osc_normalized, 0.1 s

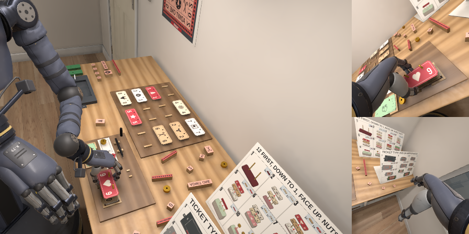R 572 -214 407, 0 0 -100, 100 0 0, 96, tips 15 -12 123, 21 106 124, 4 106 125, -13 107 122, -28 104 102. L 480 83 56, 1 0 -100, -67 -74 -1, 47, tips 15 -14 124, 24 -76 125, 7 -76 125, -10 -42 56, -22 -42 51. Base. Camera 880 -425 882, -24 73 -64, 92 39 10

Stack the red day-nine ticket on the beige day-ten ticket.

[0.000, 0.000, 0.000, 0.000, 0.000, 0.000, -1.00, 0.000, 0.000, 0.000, 0.000, 0.000, 0.000, 0.000, 0.000, 0.000, 0.000, 0.000, 0.000, 0.000, 0.000, 0.000, -0.002, -0.007, -0.005, 0.000, 0.000, 0.000, 0.31, 0.000, 0.000, 0.000, 0.000, 0.000, 0.000, 0.000, 0.000, 0.000, 0.000, 0.000, 0.000, 0.000, 0.000, 0.000, 0.000, 0.000, 0.000]
